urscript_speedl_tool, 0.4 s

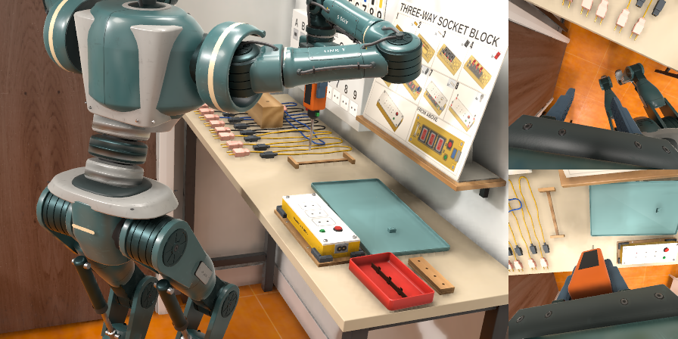R 173 471 1619, 0 100 0, 47 0 -88, 42. L -213 514 1835, 1 100 1, 47 1 -88, 66. Base. Camera 732, 2 39 92, 100 -6 0

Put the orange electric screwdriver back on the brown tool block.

speedl(in_tool([0.000, 0.000, 0.000, 0.00, 0.00, 0.00]), a=5) # right
rq_move(187) # right
speedl(in_tool([0.000, 0.000, 0.000, 0.00, 0.00, 0.00]), a=5) # left
rq_move(102) # left
set_base([0.078, 0.154, 0.464])
